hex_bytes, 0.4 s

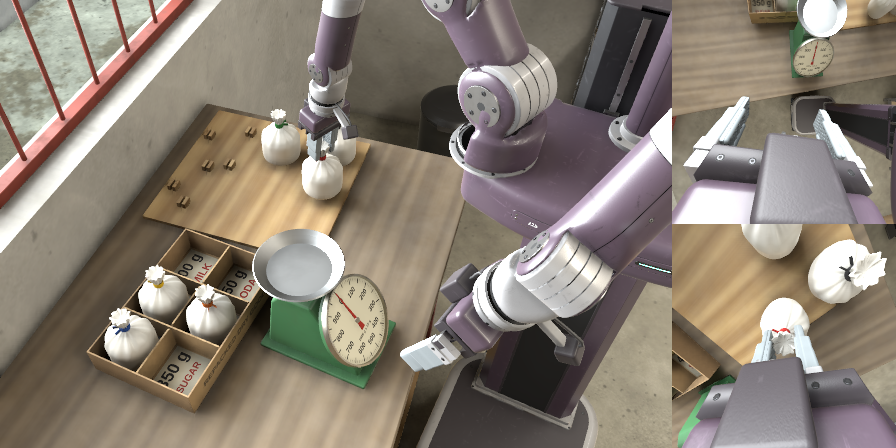R -37 923 1025, -9 99 10, 74 0 68, 30. L 118 664 422, -36 88 30, 63 0 77, 94. Base. Camera 1862, -1 75 66, 100 1 0

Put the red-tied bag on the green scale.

7796D23F381F801736FFB7FA8017FC800800800000800800800
